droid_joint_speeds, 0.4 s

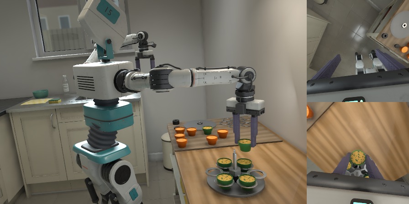R joints 72 114 -78 77 99 -87 -38, 183 -723 976, 1 1 -100, 5 -100 0, 53. L joints 126 27 -99 91 -58 98 -116, 428 104 1166, 0 0 -100, 0 -100 0, 128. Torso joints 384. Base. Camera -697 -1199 1373, 65 73 -22, 73 -68 -8

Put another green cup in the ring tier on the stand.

[0.02, -0.10, -0.16, -0.82, 0.07, 0.03, -0.80, 0.61, 0.00, 0.00, 0.00, 0.00, 0.00, 0.00, 0.00, 0.00, 0.000, 0.000, 0.000, 0.000]
